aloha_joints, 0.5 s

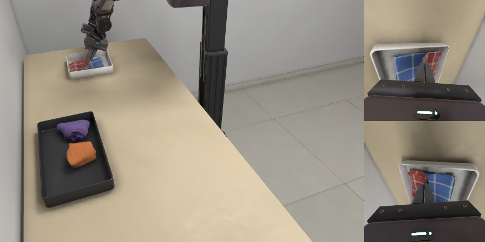R joints 73 51 -106 91 -31 -15 22, 561 -201 89, 41 23 -88, -88 -13 -45, 3. L joints 82 -1 -121 74 -48 -25 82, 543 -59 89, 46 -6 -89, 88 13 45, 3. Torso joints 848. Base. Camera 381 1525 803, -16 -79 -60, -98 20 0
[1.440, -0.023, -2.112, 1.295, -0.841, -0.445, 1.436, 0.02, 1.270, 0.883, -1.858, 1.596, -0.549, -0.266, 0.383, 0.03, 0.848, 0.000, 0.000, 0.000]

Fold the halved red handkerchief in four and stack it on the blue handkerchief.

[1.390, -0.026, -2.125, 1.301, -0.817, -0.472, 1.442, 0.03, 1.223, 0.897, -1.875, 1.611, -0.507, -0.286, 0.364, 0.03, 0.848, 0.000, 0.000, 0.000]
